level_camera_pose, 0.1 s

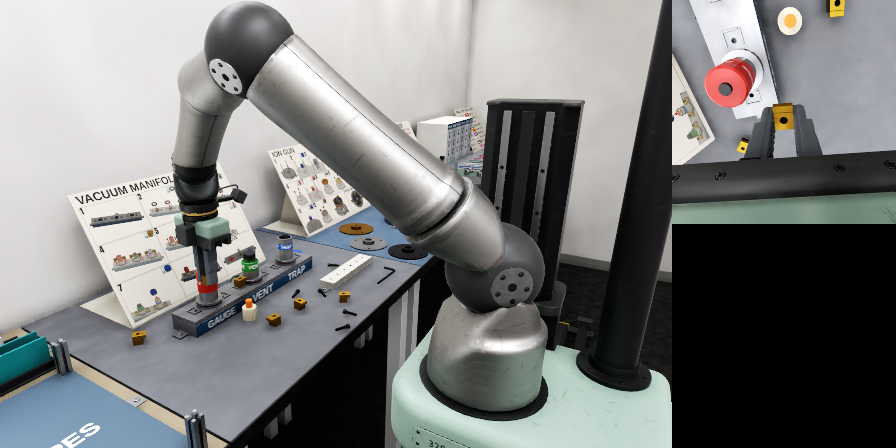R -252 369 801, 1 100 0, 78 -1 -63, 17. Base. Camera 494, 0 31 95, 100 1 0
R437592450501600500578499437017 B500500500

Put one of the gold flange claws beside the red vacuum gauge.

R427594452500600500584500446000
